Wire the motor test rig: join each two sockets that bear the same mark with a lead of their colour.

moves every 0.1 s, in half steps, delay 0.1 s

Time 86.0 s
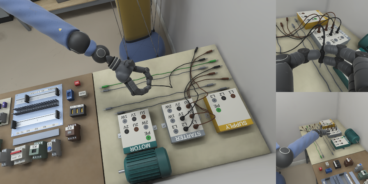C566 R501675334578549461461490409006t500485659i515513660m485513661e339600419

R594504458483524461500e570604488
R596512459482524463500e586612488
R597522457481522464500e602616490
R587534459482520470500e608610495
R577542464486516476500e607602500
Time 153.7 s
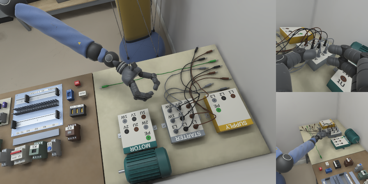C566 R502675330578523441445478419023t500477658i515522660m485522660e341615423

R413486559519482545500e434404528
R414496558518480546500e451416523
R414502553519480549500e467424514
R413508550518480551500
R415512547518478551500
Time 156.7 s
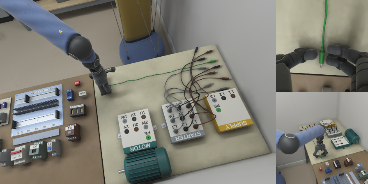C566 R435710355500600500524500403018t500479658i515519659m485519659e350584408

R504502502t500501500i500499500m500499500
Rt500503499i500498499m500498499
Rt500505498i500496498m500496498
R501500503i500497499m500497499
Ri500497500m500497500
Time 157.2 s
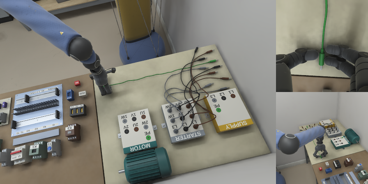C566 R435712355500600500524500403012t500482657i515516658m485516658e350585408

Rt500502500
Rt500502500i500498500m500498500
Rt500503500i500498500m500497500
Ri500497500
R504486502501500498500t500507497i500494498m500493498
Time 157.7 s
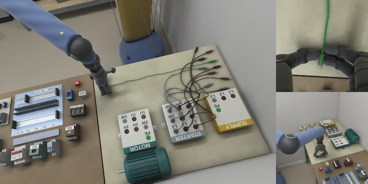C566 R435712355500600500524500403007t500485657i515514658m485514658e350585408

R504464502500502496500t500514492i500488494m500488494
R511434497499506490500t500517490i500486493m500485493e474474513
R518408492500512479500i500486493e460470524
R530398487499518468500t500516490e447480535
R538402480498522458500i500486492m500485492e437488545
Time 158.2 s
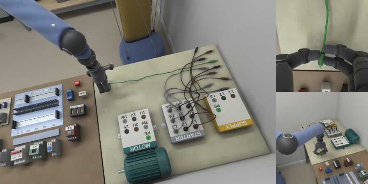C566 R437700354507600499520498402003t500487657i515512659m485513659e344580411

R545416472497526451500t500517489i500485492
R550428459497528448500
R554442447496526450500
R557452438493526451500
R558464431491526450500
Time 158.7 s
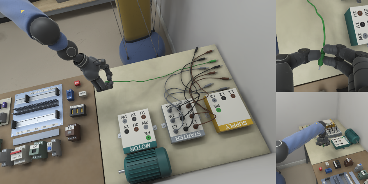C566 R450680344545589491495492400003t500487657i515511659m485512659e331581422

R557472426488526450500e484542521
R558480423487526452500e495548513
R559484418486526451500e507556504
R560490416485524453500e517566498
R561492415484524455500e530574491
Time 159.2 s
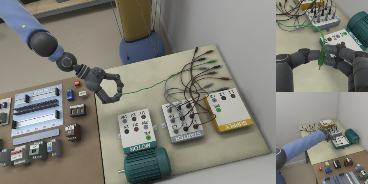C566 R466673324573563471470492405003t500487657i515511659m485512659e329591426

R562498416483524456500e542584486
R563504414480524457500e555592482
R564512412478524461500e572600478
R563522409479524463500e589606476
R561534413482522467500t500515491i500488494m500487493
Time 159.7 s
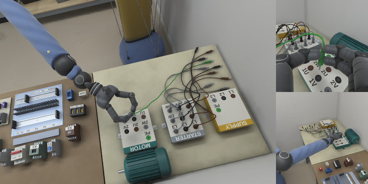C566 R482672300582528450450494414003t500487657i515511659m485512659e341610421

R557544422485518473500t500513493i500490495m500488495
R546546441487514482500t500511494i500491496m500490495
R536544463492510489500t500509496i500493497m500492497
R522534480t500506497i500495498m500493497
R510516494496504498500t500504498i500496499m500495498
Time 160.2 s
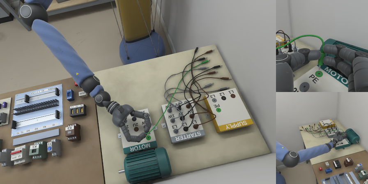C566 R495682281579506438439496421003t500486658i515512660m485513660e364632416

Rt500503498i500498499m500496498
R503498504500502500500
hold
hold
hold
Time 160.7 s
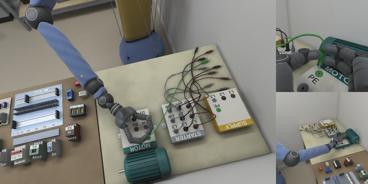C566 R497684280578505437437496422004t500486659i515512660m485513661e367635416

R504508502493500505500
R504520502488500509500
R504522502
R501514503496500503500
R503508504
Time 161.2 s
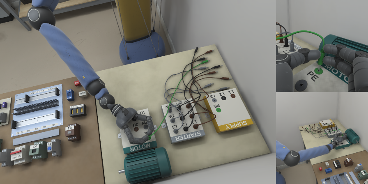C566 R497687280577505437438489423004t500486659i515512660m485513661e369636415

R504504502
R501502503
R498502504
R497502505
Ri500497499
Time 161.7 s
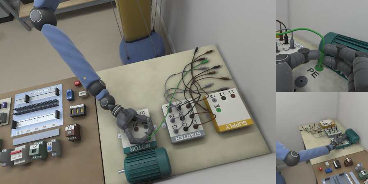C566 R497689280577504437438489423004t500486659i515512660m485513661e370637416

hold
hold
R501502503t500504498i500496498
R500506504t500505498m500495498
R498510504t500505497
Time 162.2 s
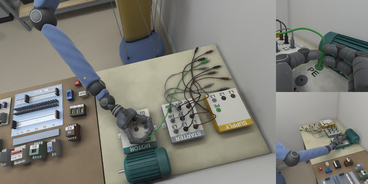C566 R497690280577504437438489423004t500486659i515512660m485513660e370638416

R498510504
R501512503t500507496i500495497m500495497
R501514503
R501512503
R501516503t500508495i500494497m500493497
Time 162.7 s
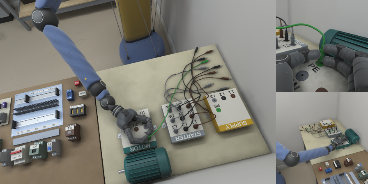C566 R497692280577504437438489423005t500485659i515512660m485512660e371639416

R500522504
R500526504t500509495i500493497
R500526504
Rt500510494i500492496m500492496
hold
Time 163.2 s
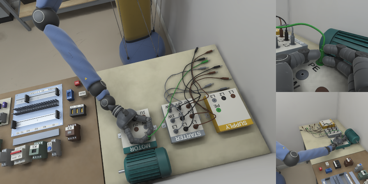C566 R496693280577505437438488423004t500485659i515512660m485512660e372640416

hold
Rt500511493i500491495m500491495
hold
Rt500512493i500490496m500490495
R500520504
R500524504t500513492i500489495m500489494
R500526504
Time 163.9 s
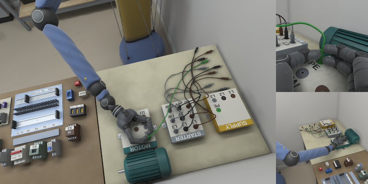C566 R496694280577507437438489423004t500485659i515512660m485512660e371639416

Rt500514491
R500526504
Rt500515490i500488494m500488493
R500526504
hold
R500524504t500512493i500490496m500490495
R501512503t500504498i500496499m500496499
R501500503t500499500i500501500m500501500
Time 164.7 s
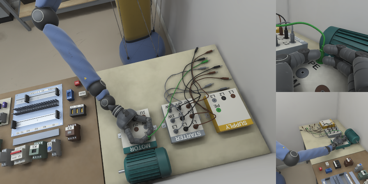C566 R496694280577507437438488423004t500485659i515512659m485512660e372639416

R501496503t500498500i500502500m500502500
R504496502t500496500i500504500m500504500
R504492500502500496500t500496500i500505500m500505500
R506490501508500498500i500503500e507490492
R506488501510500499500
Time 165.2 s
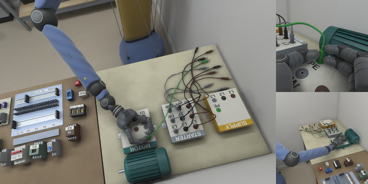C566 R496694280577509437437490423011t500482659i515515659m485515660e370638416

R506486501507500499500
R504492502504500500500i500501501
hold
Rt500501500
Rt500505500i500496500m500496500
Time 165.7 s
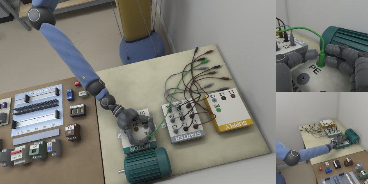C566 R497693280577512437437495422014t500480659i515517660m485517660e370635415

R501496503t500506500i500495500m500495500
Ri500495500m500495500
Rt500499500i500495500m500500499
Rt500503497i500497498m500496498
Rt500511493i500492495m500490495
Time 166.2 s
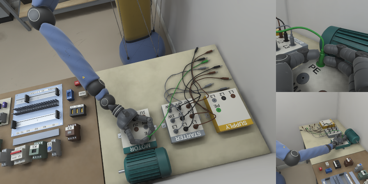C566 R497693280577512437437495422008t500483659i515513661m485515660e369635415

Rt500518489i500487492m500485492
Rt500514492i500490494m500489494
Ri500490495
R501500503
R501504503
R501508503m500488495
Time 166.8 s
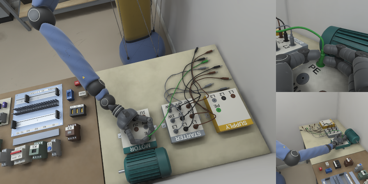C566 R497693280577512437437495422005t500485658i515512659m485513660e370636415

R501512503t500515491i500488493m500487493
R500516504t500516490i500487493m500485493
R500520504t500518488i500485491m500484491
hold
Ri500485492
